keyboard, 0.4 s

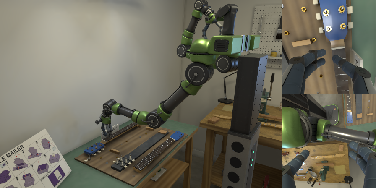R 496 25 1578, 11 98 -14, -78 17 61, 90, tips 0 -54 146, 12 53 147, -12 53 147. L -239 702 1437, 4 100 -5, -66 7 75, 14, tips 0 16 145, 12 -15 147, -12 -15 146. Base. Camera 1672, 0 27 96, 100 -1 0

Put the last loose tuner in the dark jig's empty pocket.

R> a1 s2 L> a1 f1 s1 B -6 95 3.0
